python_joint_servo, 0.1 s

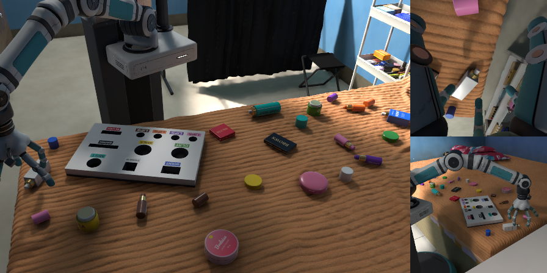R joints 59 56 58 0 67 95, 422 -599 716, 0 0 -100, -89 -45 0, 151, tips 0 -119 127, 110 -36 130, 41 57 148, -36 50 149, -59 -19 149. Torso joints 464. Base. Camera 1327 -653 1398, -64 50 -59, 61 79 1
arm.servo_j([1.027, 0.978, 1.007, -0.001, 1.161, 1.650])
arm.gripper.move(0.151)
arm.move_thumb(0.000, -0.119, 0.127)
arm.move_index(0.110, -0.036, 0.130)
arm.move_middle(0.041, 0.057, 0.148)
arm.move_ring(-0.036, 0.050, 0.149)
arm.move_little(-0.059, -0.019, 0.149)
torso.move(0.464)
base.move(0.000, 0.000, 0.000)

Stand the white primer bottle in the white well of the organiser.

arm.gripper.move(0.144)
arm.move_index(0.112, -0.036, 0.129)
arm.move_middle(0.038, 0.053, 0.147)
arm.move_ring(-0.033, 0.045, 0.147)
arm.move_little(-0.053, -0.017, 0.147)
